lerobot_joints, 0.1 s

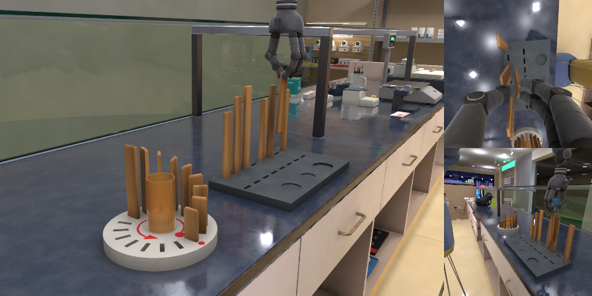R joints 141 45 -130 115 -75 32 -14, 658 -317 303, -3 2 -100, -97 25 4, 2, tips 0 -12 175, 15 13 177, -15 12 177. Torso joints 614. Base. Camera 222 863 423, 46 -84 -28, -87 -48 2
{"j1.pos": 141.1, "j2.pos": 45.2, "j3.pos": -130.4, "j4.pos": 115.5, "j5.pos": -75.3, "j6.pos": 31.9, "j7.pos": -13.6, "grip.pos": 2, "thumb_x.pos": 0.0, "thumb_y.pos": -12.3, "thumb_z.pos": 175.0, "index_x.pos": 15.2, "index_y.pos": 12.8, "index_z.pos": 177.0, "middle_x.pos": -15.2, "middle_y.pos": 12.3, "middle_z.pos": 177.2, "t1.pos": 614.0, "forward.pos": 0.0, "left.pos": 0.0, "turn_left.pos": 0.0}

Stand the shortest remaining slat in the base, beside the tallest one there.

{"j1.pos": 139.9, "j2.pos": 41.7, "j3.pos": -126.8, "j4.pos": 115.6, "j5.pos": -74.1, "j6.pos": 34.1, "j7.pos": -4.2, "grip.pos": 0, "thumb_x.pos": 0.0, "thumb_y.pos": 2.4, "thumb_z.pos": 167.9, "index_x.pos": 15.2, "index_y.pos": 1.1, "index_z.pos": 171.8, "middle_x.pos": -15.2, "middle_y.pos": 0.2, "middle_z.pos": 172.0, "t1.pos": 614.4, "forward.pos": 0.0, "left.pos": -0.1, "turn_left.pos": 0.0}
